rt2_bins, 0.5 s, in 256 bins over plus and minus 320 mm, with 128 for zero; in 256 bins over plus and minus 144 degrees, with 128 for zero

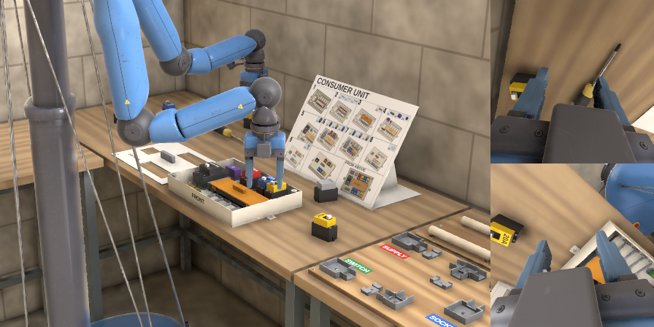R 417 -275 142, 0 0 -100, -98 19 0, 62. L 475 491 109, 0 -1 -100, -71 -71 0, 62. Base. Camera 196 -2025 850, 9 93 -35, 100 -10 0

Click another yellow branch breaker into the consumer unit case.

0 128 128 128 128 128 128 87 130 169 124 128 128 131 87 128 128 128
